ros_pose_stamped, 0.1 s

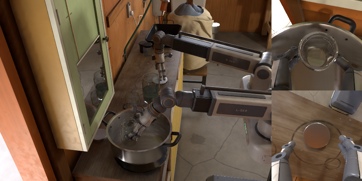R 630 -350 67, 1 0 -100, -39 92 0, 119, tips 0 -68 146, 12 68 147, -12 68 147. L 672 290 152, 70 12 -71, 19 -98 1, 67, tips 0 44 145, 12 -40 147, -12 -40 146. Camera 390 1185 1013, 21 -80 -57, -98 -21 -7
right_pose: {position: {x: 0.6299, y: -0.3501, z: 0.0668}, orientation: {x: -0.198, y: 0.980, z: -0.001, w: 0.004}}
right_gripper: {position: 0.1191}
right_thumb: {thumb_x: 0.0000, thumb_y: -0.0680, thumb_z: 0.1462}
right_index: {index_x: 0.0115, index_y: 0.0682, index_z: 0.1471}
right_middle: {middle_x: -0.0115, middle_y: 0.0682, middle_z: 0.1471}
left_pose: {position: {x: 0.6725, y: 0.2899, z: 0.1518}, orientation: {x: -0.919, y: -0.090, z: -0.382, w: 0.030}}
left_gripper: {position: 0.0669}
left_thumb: {thumb_x: 0.0000, thumb_y: 0.0440, thumb_z: 0.1451}
left_index: {index_x: 0.0115, index_y: -0.0397, index_z: 0.1465}
left_middle: {middle_x: -0.0115, middle_y: -0.0403, middle_z: 0.1461}

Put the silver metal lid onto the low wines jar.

right_pose: {position: {x: 0.6303, y: -0.3495, z: 0.0363}, orientation: {x: -0.198, y: 0.980, z: -0.001, w: 0.004}}
right_gripper: {position: 0.1093}
right_thumb: {thumb_x: 0.0000, thumb_y: -0.0610, thumb_z: 0.1482}
right_index: {index_x: 0.0115, index_y: 0.0622, index_z: 0.1491}
right_middle: {middle_x: -0.0115, middle_y: 0.0622, middle_z: 0.1491}
left_pose: {position: {x: 0.6722, y: 0.2899, z: 0.1033}, orientation: {x: -0.919, y: -0.090, z: -0.381, w: 0.030}}
left_gripper: {position: 0.0521}
left_thumb: {thumb_x: 0.0000, thumb_y: 0.0083, thumb_z: 0.1354}
left_index: {index_x: 0.0115, index_y: -0.0099, index_z: 0.1396}
left_middle: {middle_x: -0.0115, middle_y: -0.0094, middle_z: 0.1391}
